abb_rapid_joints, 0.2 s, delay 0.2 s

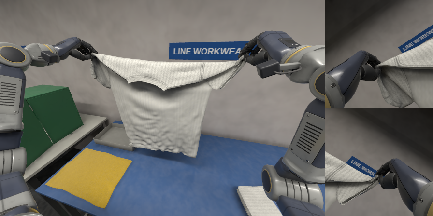R joints 12 82 -9 100 23 -76 9, 575 -143 732, 88 24 -42, 41 11 91, 0, tips 11 52 119, 21 58 126, 3 61 126, -12 53 122, -28 54 109. L joints 67 93 -27 66 93 -55 -19, 576 458 730, 85 -19 -50, -49 10 -87, 0, tips 17 -53 119, 23 -62 127, 4 -56 125, -13 -50 122, -27 -53 109. Torso joints 660. Base. Head 14 27. Camera 124 25 751, 86 22 -46, 24 -97 0
T_ROB_R: MoveAbsJ [11.7,82.4,-9.1,99.5,23.3,-75.5,9.3], vmax, fine, tool0;
T_ROB_R: g_MoveTo 0.0;
T_ROB_R: Set_thumb [11.0,52.5,118.5];
T_ROB_R: Set_index [21.2,58.1,125.6];
T_ROB_R: Set_middle [3.2,61.0,125.9];
T_ROB_R: Set_ring [-12.4,53.0,121.6];
T_ROB_R: Set_little [-27.9,54.2,109.2];
T_ROB_L: MoveAbsJ [66.7,93.3,-27.1,66.0,92.8,-54.6,-19.2], vmax, fine, tool0;
T_ROB_L: g_MoveTo 0.0;
T_ROB_L: Set_thumb [17.4,-53.0,118.8];
T_ROB_L: Set_index [22.9,-61.7,126.9];
T_ROB_L: Set_middle [4.4,-56.3,124.7];
T_ROB_L: Set_ring [-12.6,-50.5,121.6];
T_ROB_L: Set_little [-27.5,-52.6,109.3];
Set_torso [660.3];
Set_base [0.0,0.0,0.0];
Set_head [14.0,27.0];

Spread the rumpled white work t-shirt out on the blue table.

T_ROB_R: MoveAbsJ [11.7,82.4,-9.1,99.7,23.3,-75.6,9.3], vmax, fine, tool0;
T_ROB_R: Set_thumb [20.8,78.9,100.8];
T_ROB_R: Set_index [19.7,33.0,113.5];
T_ROB_R: Set_middle [4.8,47.7,119.6];
T_ROB_R: Set_ring [-12.1,52.5,121.2];
T_ROB_L: MoveAbsJ [66.7,93.4,-27.1,66.1,92.8,-54.6,-19.3], vmax, fine, tool0;
T_ROB_L: Set_thumb [20.9,-78.9,101.1];
T_ROB_L: Set_index [19.2,-31.8,113.1];
T_ROB_L: Set_middle [5.0,-45.0,118.6];
T_ROB_L: Set_ring [-12.6,-50.4,121.6];
T_ROB_L: Set_little [-27.4,-52.6,109.3];
Set_base [0.2,0.3,0.0];
